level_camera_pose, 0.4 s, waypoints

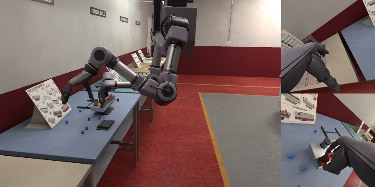R -284 493 1702, 1 100 0, -46 1 89, 14, tips 14 26 123, 22 66 125, 5 45 63, -12 42 57, -28 40 51. L -267 280 991, 0 100 0, 100 0 10, 96, tips 15 12 123, 26 -105 124, 5 -106 125, -16 -106 122, -40 -102 103. Base. Camera 615, 0 24 97, 100 -1 0
R429623675501600500454501589014t500500500i500500500m500500500r500500500l500500500 L433570498500600500600500510096t500500500i500500500m500500500r500500500l500500500 B500500500

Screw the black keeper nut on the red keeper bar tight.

R428623676500600500401500513014i500498500m500500501
